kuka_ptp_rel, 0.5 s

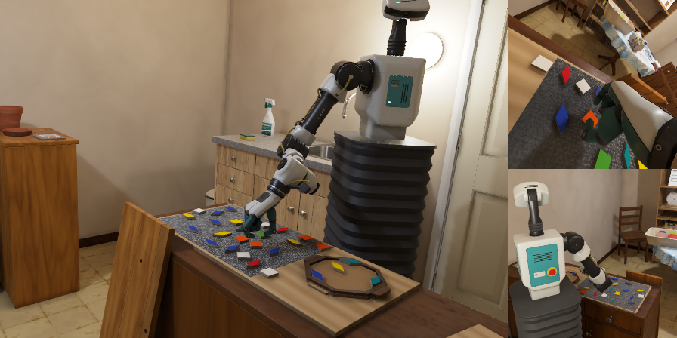R joints -5 31 92 -4 -72 72, 376 -502 47, 0 0 -100, 43 -90 0, 19, tips 17 23 107, 17 71 108, 7 44 74, -10 40 66, -21 39 59. Torso joints 447. Base. Camera 1486 -641 496, -97 10 -21, 8 99 7

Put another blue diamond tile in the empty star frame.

PTP_REL {A1 -15.43, A2 20.82, A3 -5.27, A4 15.90, A5 12.57, A6 16.79}
GRIP(19.9)
